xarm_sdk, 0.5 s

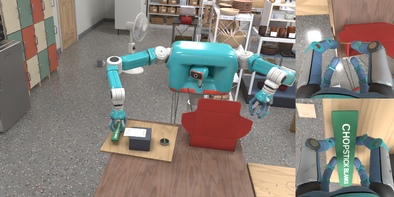R 480 -479 49, -1 -1 -100, 71 71 -1, 49, tips 0 -30 123, 32 0 123, 0 33 123, -29 0 123. L 553 235 251, -2 -26 -97, 65 -73 18, 38, tips 0 26 123, 26 0 123, 0 -26 123, -26 0 123. Base. Camera 1861 -228 940, -89 -6 -45, -8 100 4
right.set_servo_cartesian([479.6, -479.3, 49.2, -179.5, -0.1, 134.9])
right.set_gripper_position(332)
right.move_thumb(0.0, -29.6, 123.1)
right.move_index(32.1, 0.0, 122.9)
right.move_middle(0.0, 33.1, 122.5)
right.move_ring(-29.0, 0.0, 122.6)
left.set_servo_cartesian([553.1, 234.9, 251.4, 169.3, 10.3, 39.8])
left.set_gripper_position(255)
left.move_thumb(0.0, 25.5, 123.0)
left.move_index(25.6, 0.0, 123.2)
left.move_middle(0.0, -25.7, 123.0)
left.move_ring(-25.8, 0.0, 123.1)
base.move(0.0, 0.0, 0.0)

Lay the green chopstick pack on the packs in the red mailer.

right.set_servo_cartesian([438.8, -408.5, 145.5, -179.7, -0.7, 162.8])
right.set_gripper_position(233)
right.move_thumb(0.0, -18.2, 119.5)
right.move_index(15.3, 0.0, 117.9)
right.move_middle(1.0, 17.0, 117.5)
right.move_ring(-13.3, 0.0, 117.0)
left.set_servo_cartesian([552.4, 235.1, 251.8, 169.2, 10.2, 39.8])
left.set_gripper_position(254)
left.move_index(26.3, 0.0, 123.5)
left.move_middle(0.0, -26.3, 123.4)
left.move_ring(-26.3, 0.0, 123.6)
